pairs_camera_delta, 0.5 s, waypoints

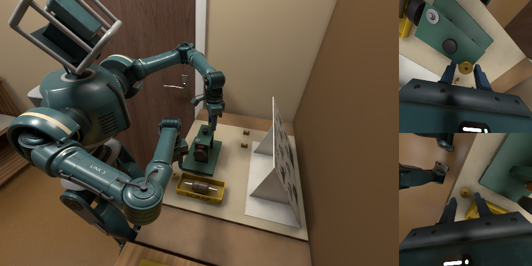R -104 139 850, -3 78 62, 91 -24 34, 42. L 55 -36 918, -2 78 63, -19 -62 76, 41. Base. Camera 715, 2 -78 -63

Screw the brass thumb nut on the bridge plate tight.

R: position x=+0 y=+0 z=+0 | L: position x=+0 y=-1 z=+0 rotation rx=+0.8 ry=-34.3 rz=-27.6 grip=-16 | base forward=+0 left=+0 turn_left=+0.0
